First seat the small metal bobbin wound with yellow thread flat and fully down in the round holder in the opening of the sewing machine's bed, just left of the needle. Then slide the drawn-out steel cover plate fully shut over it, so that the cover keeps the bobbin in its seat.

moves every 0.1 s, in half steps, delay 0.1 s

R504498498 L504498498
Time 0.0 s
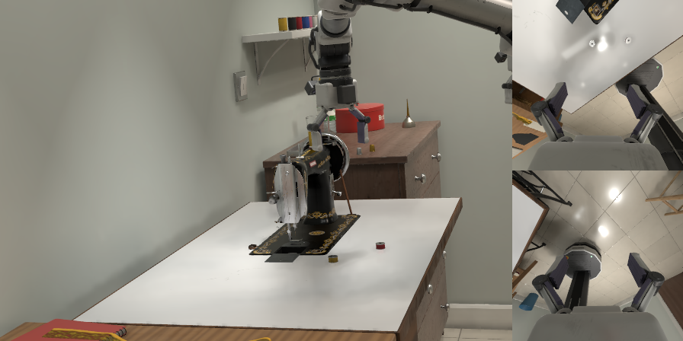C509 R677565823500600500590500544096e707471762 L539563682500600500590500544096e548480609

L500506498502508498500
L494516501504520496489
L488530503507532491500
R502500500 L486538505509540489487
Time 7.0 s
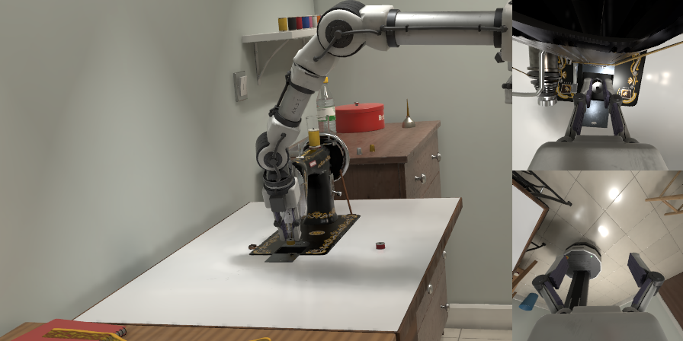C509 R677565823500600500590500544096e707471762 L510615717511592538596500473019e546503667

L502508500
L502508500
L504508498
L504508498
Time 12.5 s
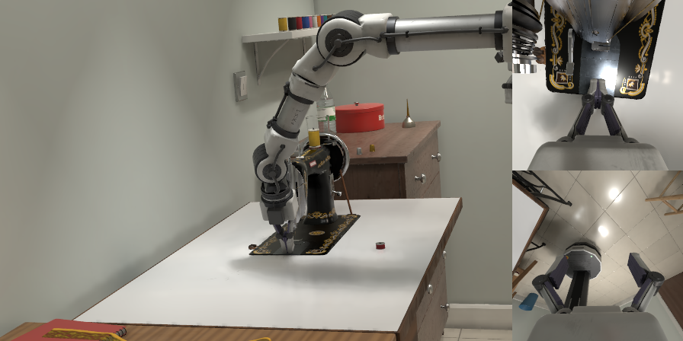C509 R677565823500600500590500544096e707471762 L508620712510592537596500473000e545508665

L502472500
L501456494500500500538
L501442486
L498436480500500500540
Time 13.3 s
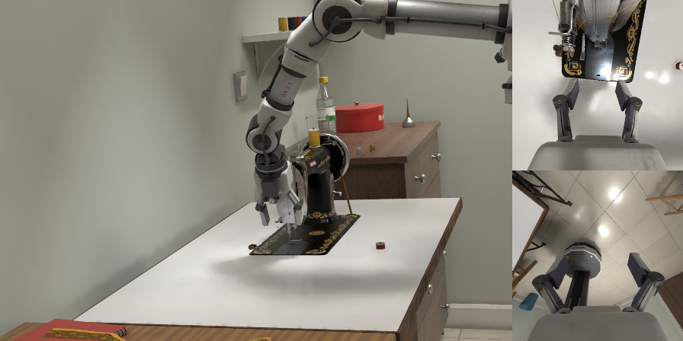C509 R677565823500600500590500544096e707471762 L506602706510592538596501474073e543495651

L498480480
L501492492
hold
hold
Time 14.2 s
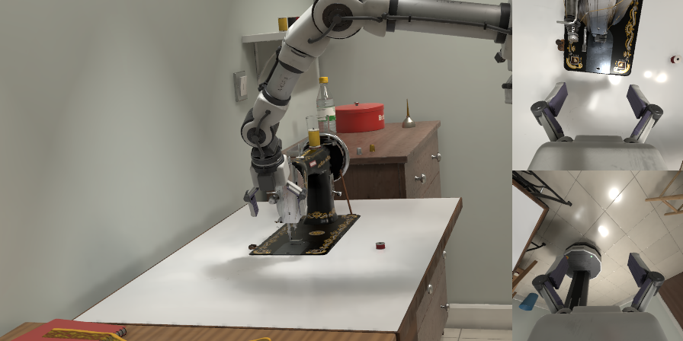C509 R677565823500600500590500544096e708471762 L505599703511592538596500474096e542493645

hold
hold
hold
hold
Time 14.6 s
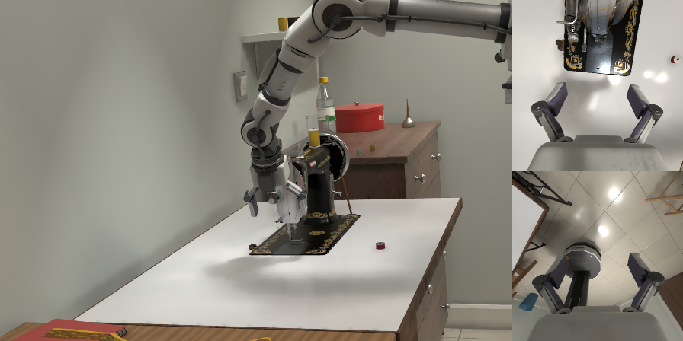C509 R677565823500600500590500544096e708471762 L505599703511592538596500474096e542493645

hold
hold
hold
hold
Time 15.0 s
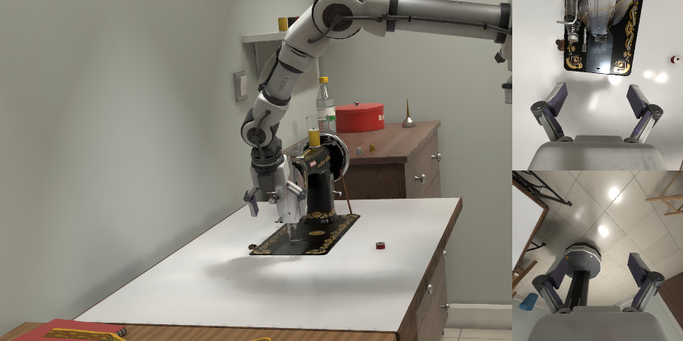C509 R677565823500600500590500544096e708471762 L505599703511592538596500474096e542493645

done
